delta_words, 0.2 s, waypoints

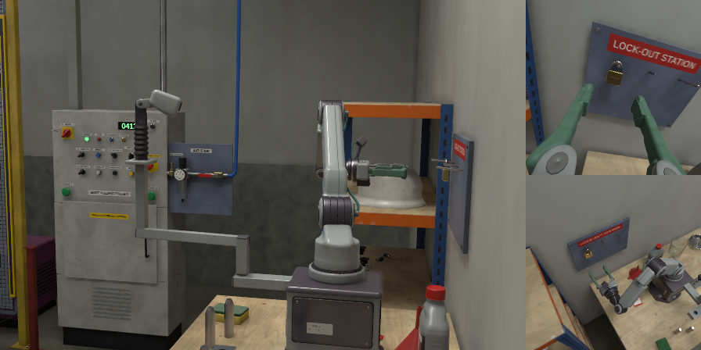R 392 206 1729, 98 1 -19, -19 1 -98, 62. Camera 1516, 0 13 99, 100 -1 0

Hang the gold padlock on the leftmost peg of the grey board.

done
